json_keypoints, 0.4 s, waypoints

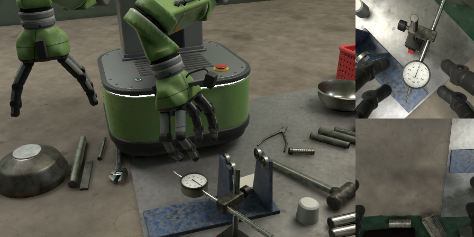R 444 -335 349, 0 0 -100, 0 100 0, 126, tips 18 -74 147, 18 74 147, -18 74 147, -18 -74 147. L 558 -79 263, 23 24 -94, 70 -71 -1, 59, tips 18 38 147, 18 -37 147, -18 -37 147, -18 37 147. Camera 1178 -258 648, -87 20 -45, 25 97 -5
{"right": {"points": [444.1, -334.8, 469.0, 444.5, -407.7, 348.9, 444.3, -261.6, 349.1], "thumb": [18.4, -73.8, 146.7], "index": [18.4, 73.7, 146.7], "middle": [-18.4, 73.7, 146.7], "ring": [-18.4, -73.7, 146.7]}, "left": {"points": [530.9, -108.5, 376.4, 586.1, -107.3, 262.8, 530.8, -51.0, 263.9], "thumb": [18.4, 37.8, 146.7], "index": [18.4, -37.1, 146.6], "middle": [-18.4, -37.1, 146.6], "ring": [-18.4, 37.2, 146.6]}}

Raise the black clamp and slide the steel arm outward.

{"right": {"points": [444.6, -334.0, 468.8, 444.9, -406.9, 348.7, 444.6, -260.8, 348.9]}, "left": {"points": [534.4, -112.4, 372.9, 591.3, -112.4, 259.9, 535.0, -55.5, 259.9], "thumb": [18.4, 38.1, 146.7], "index": [18.4, -38.1, 146.6], "middle": [-18.4, -38.0, 146.6], "ring": [-18.4, 38.1, 146.6]}}
